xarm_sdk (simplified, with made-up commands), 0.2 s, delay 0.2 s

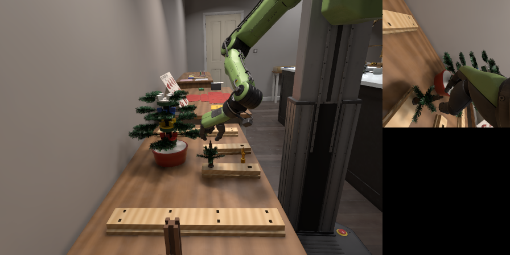R 120 -492 872, -47 -7 -88, 0 -100 7, 16, tips 15 25 124, 15 69 125, 6 44 75, -10 41 66. Base. Camera 860 -484 1170, -94 -10 -32, -9 99 -5
arm.set_servo_cartesian([120.2, -492.3, 871.7, 175.2, 28.1, -2.0])
arm.set_gripper_position(145)
arm.move_thumb(14.7, 24.8, 124.5)
arm.move_index(15.5, 68.7, 125.5)
arm.move_middle(6.1, 43.7, 74.6)
arm.move_ring(-9.9, 40.7, 65.9)
base.move(0.0, 0.0, 0.0)

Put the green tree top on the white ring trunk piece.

arm.set_servo_cartesian([121.7, -492.7, 863.9, 176.2, 27.6, -1.6])
arm.set_gripper_position(141)
arm.move_thumb(14.8, 24.7, 124.5)
arm.move_index(15.2, 68.6, 125.9)
arm.move_middle(6.5, 43.7, 74.5)
arm.move_ring(-9.9, 40.6, 65.3)
